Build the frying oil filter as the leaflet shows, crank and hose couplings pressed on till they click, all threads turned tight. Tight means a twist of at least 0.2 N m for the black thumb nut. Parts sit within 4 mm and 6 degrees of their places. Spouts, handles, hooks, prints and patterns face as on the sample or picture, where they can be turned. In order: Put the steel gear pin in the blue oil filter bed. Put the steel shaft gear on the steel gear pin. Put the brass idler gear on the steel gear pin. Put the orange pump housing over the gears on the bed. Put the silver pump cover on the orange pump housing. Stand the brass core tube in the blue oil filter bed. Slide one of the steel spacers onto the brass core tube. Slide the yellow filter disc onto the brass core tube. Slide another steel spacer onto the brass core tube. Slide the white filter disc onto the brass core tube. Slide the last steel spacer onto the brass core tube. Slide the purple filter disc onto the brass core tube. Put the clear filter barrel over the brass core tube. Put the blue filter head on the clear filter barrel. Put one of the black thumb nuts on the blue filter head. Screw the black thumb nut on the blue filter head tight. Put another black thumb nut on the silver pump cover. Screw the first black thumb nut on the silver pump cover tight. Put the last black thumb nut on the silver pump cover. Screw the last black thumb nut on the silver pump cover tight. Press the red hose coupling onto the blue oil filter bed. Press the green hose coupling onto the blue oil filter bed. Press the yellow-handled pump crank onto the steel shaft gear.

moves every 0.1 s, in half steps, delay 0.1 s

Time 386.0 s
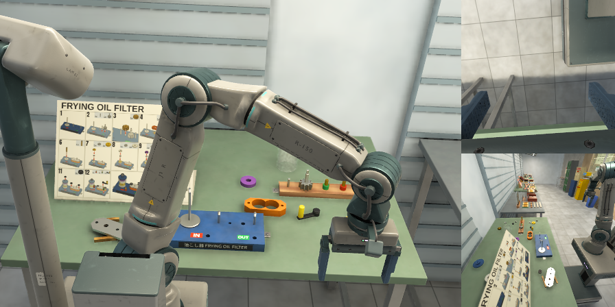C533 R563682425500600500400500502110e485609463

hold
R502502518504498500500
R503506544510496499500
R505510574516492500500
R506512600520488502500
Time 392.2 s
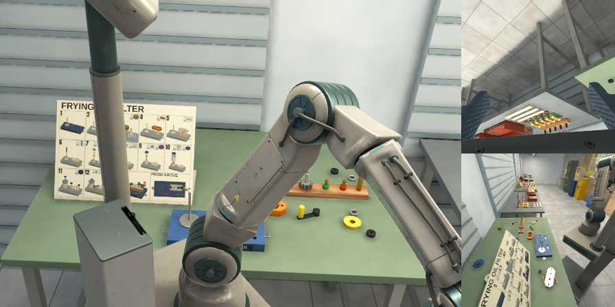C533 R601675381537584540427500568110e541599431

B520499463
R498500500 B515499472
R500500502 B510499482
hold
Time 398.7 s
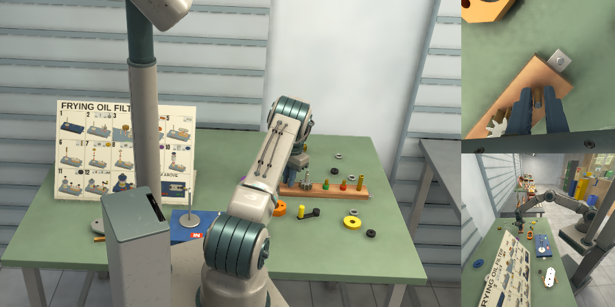C533 R558758606500600500432500573006e541656532

hold
hold
R500468498
R495436493
R474418471
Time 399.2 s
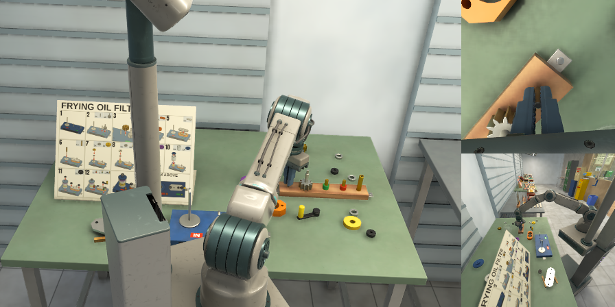C533 R558753606500600500432500573006e541651530

R449426444
R429454424
R417486409
R414506403
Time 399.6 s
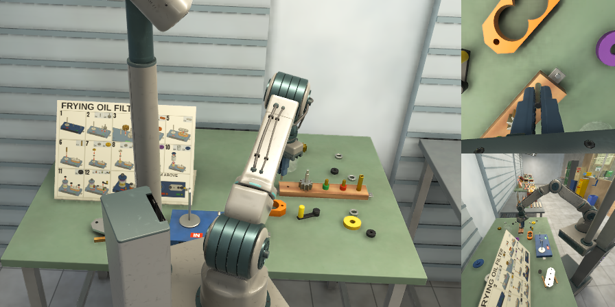C533 R545741593501600500432500573006e534630521

R414510401
R412512402
R412512404
R415514407
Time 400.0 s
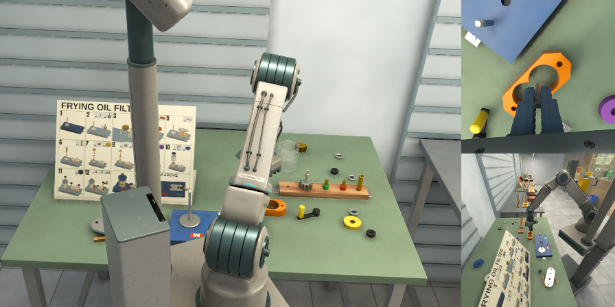C533 R526744572500600500432500573006e524618513

R421518413
R442526432
R463530458
R484520482
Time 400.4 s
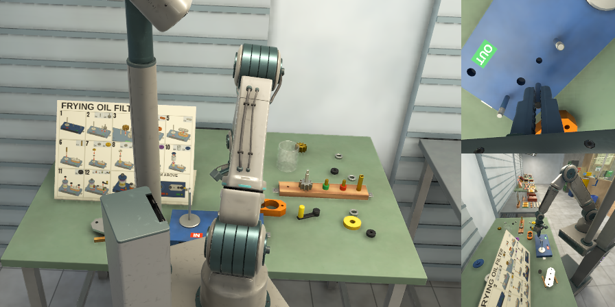C533 R512747557500600500432500573006e517614511

R495506495
R500500498
hold
hold
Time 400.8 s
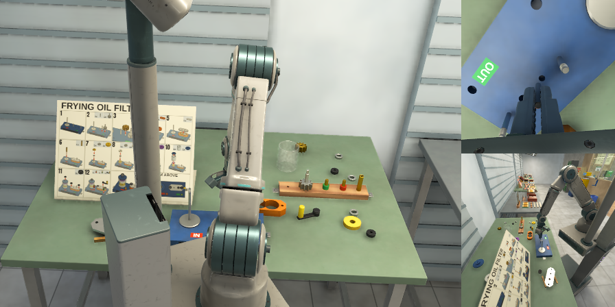C533 R510750554500600500432500573006e515615512

R492498499
R484498498
R488500497
R496504498
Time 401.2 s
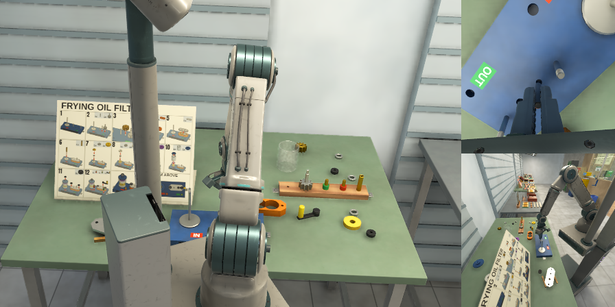C533 R507750554500600500431500573006e514615512

R502516500
R500524500
R500518500
hold
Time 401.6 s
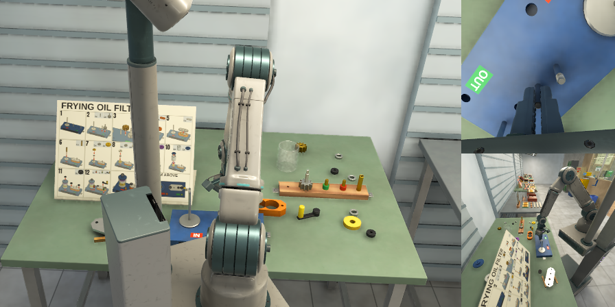C533 R508754554500600500432500573006e513617514

hold
R500506500
R500510500
R500512500
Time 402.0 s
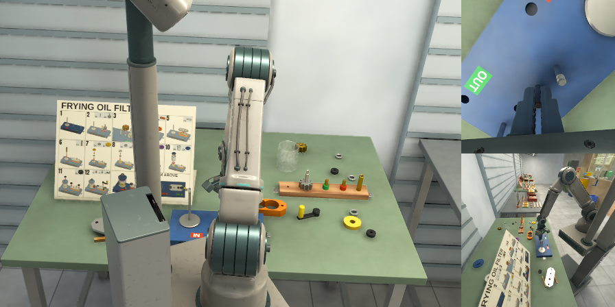C533 R508754554500600500432500573006e513617515

R500512500
R500514500
R500518500
R500520500
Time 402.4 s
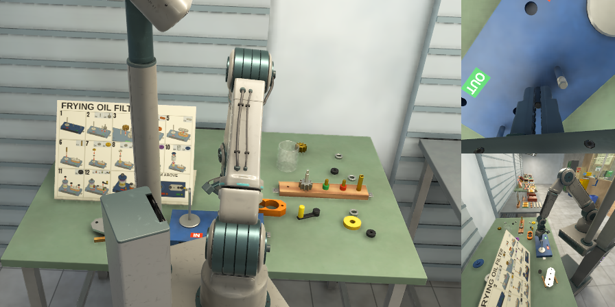C533 R508756554500600500432500573006e513618516

R500526500
R500528500
hold
hold
R500516500
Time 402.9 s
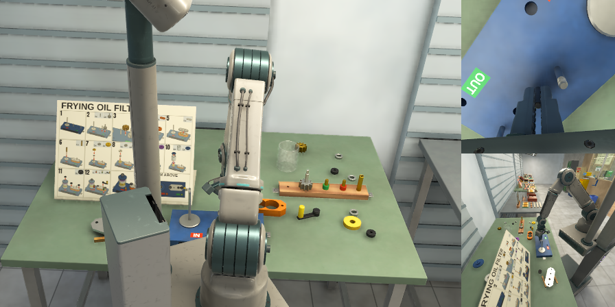C533 R508756554500600500432500573006e513618516

R500504500
R500502500
R500502500500500500511
hold
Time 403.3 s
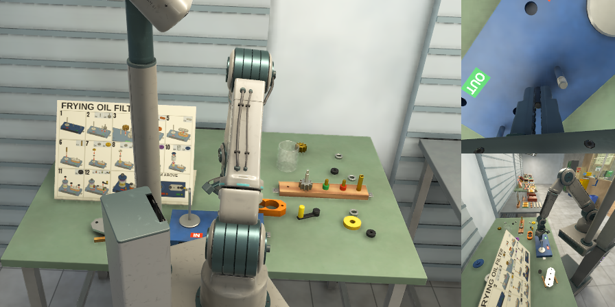C533 R508756554500600500432500573006e513618516

hold
hold
hold
hold
R500470500
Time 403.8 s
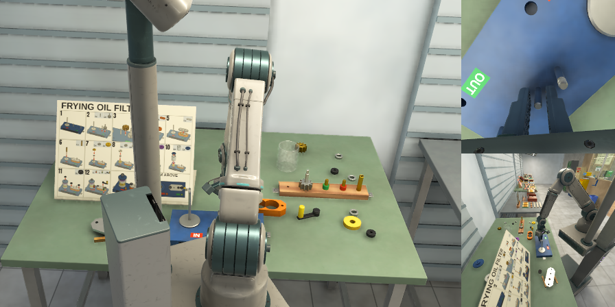C533 R508756554500600500432500573017e513618516

R502438504e511462458
R520416516e524456451
R546414535500500500515
R571440558
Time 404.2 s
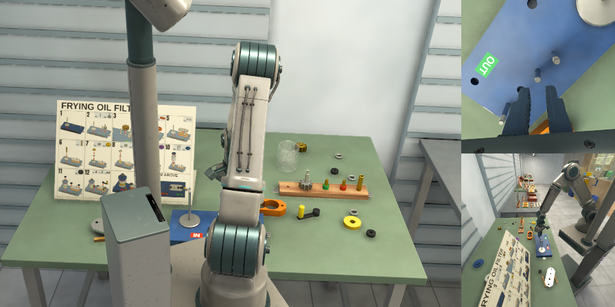C533 R512739558500600500431500573017e518610506

R589472572
R598496579
R600506581
R600508581
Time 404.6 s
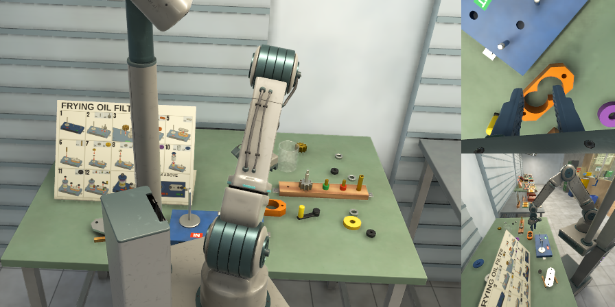C533 R530736572500600500431500573032e526614509

R600508581
R600510581
R598510579
R596508579
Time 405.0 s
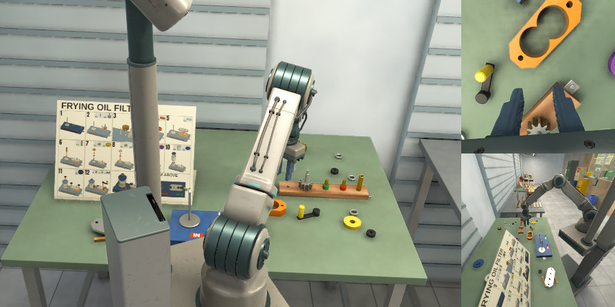C533 R555738592500600499432500573032e540632520

R591508574
R573506560
R551504542
R525500523
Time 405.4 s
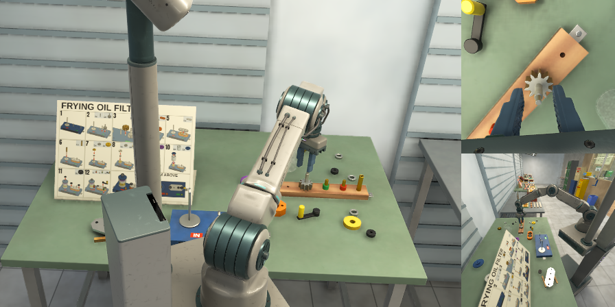C533 R571739605500600500432500573032e547649527

R507500507
hold
hold
R500524500
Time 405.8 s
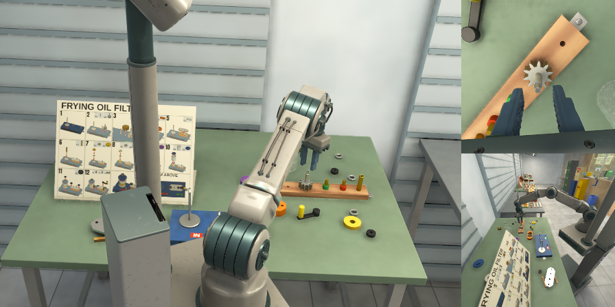C533 R572739606500600500432500573032e547650527

R500548500
R500556500
R500544500
R500526498
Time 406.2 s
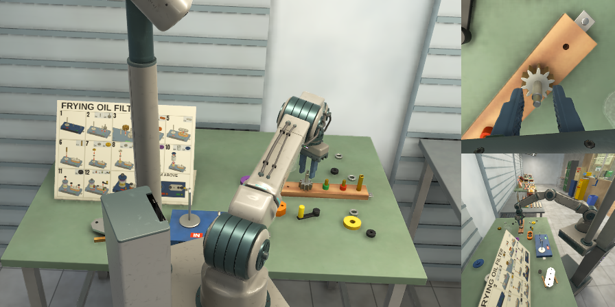C533 R572750606500600500432500573032e547656529

hold
hold
R500498500500500500475
hold
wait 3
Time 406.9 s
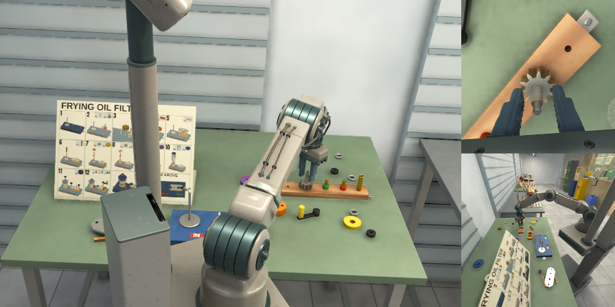C533 R572751606500600500432500573032e547657529

hold
hold
hold
hold
R500500500500500500496
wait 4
R500470498
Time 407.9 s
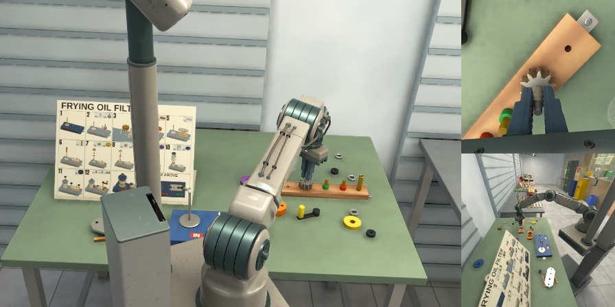C533 R572751606500600500432500573011e548657529

R493438495
R473414473
R448412450
R427434428500502500500
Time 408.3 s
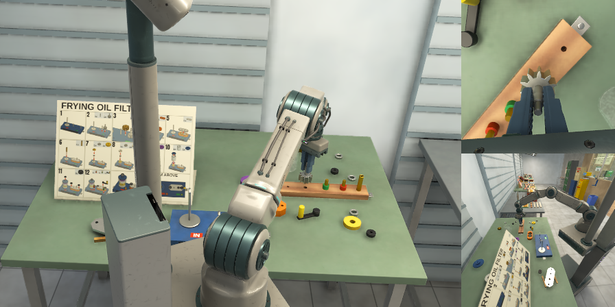C533 R568738602500600500432500573011e544640523

R414462416
R409480410
R407486408
R407488408
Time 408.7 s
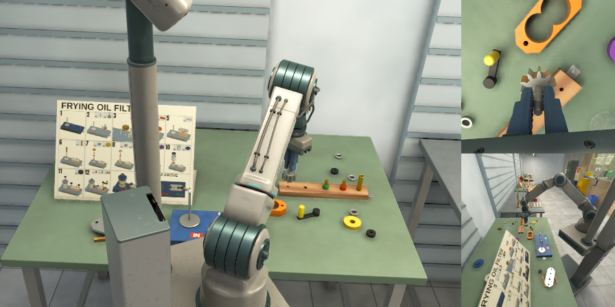C533 R552730587500600501432500573011e537623515

R407490408e461440446
R407494408e462448448
R409502412e459458457
R421532425500500502500e464480484
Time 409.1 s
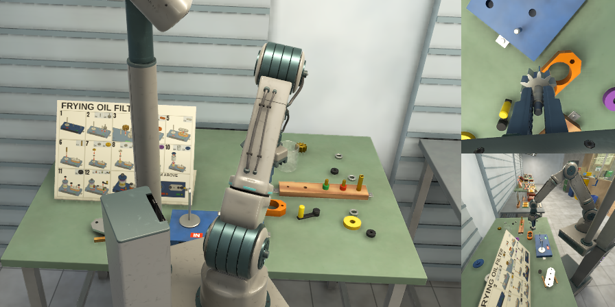C533 R531729567501600500432500573011e527610503

R439562441
R466570466
R488558487
R500532496
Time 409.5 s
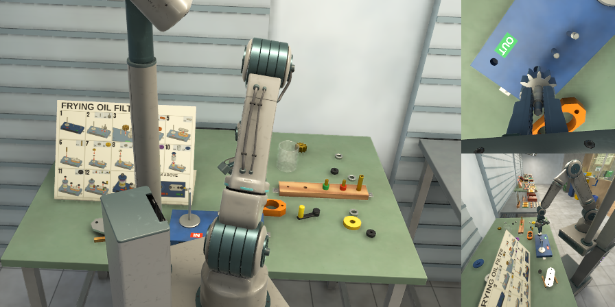C533 R518740554500600501432499573011e521609504

hold
hold
hold
hold
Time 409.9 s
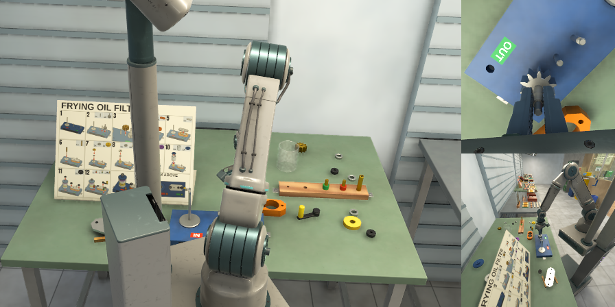C533 R518744554500600501432499573011e521611507

R500512500
R500524500
R500518500
hold
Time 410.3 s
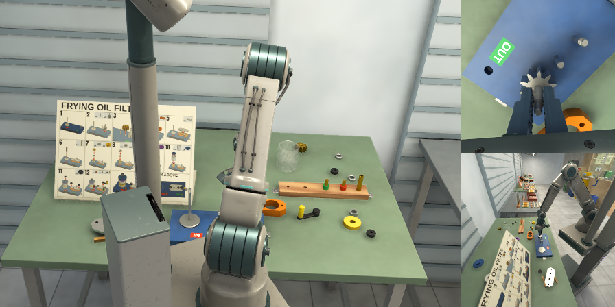C533 R518748554499600500432499573011e521613509

hold
hold
hold
R500504500
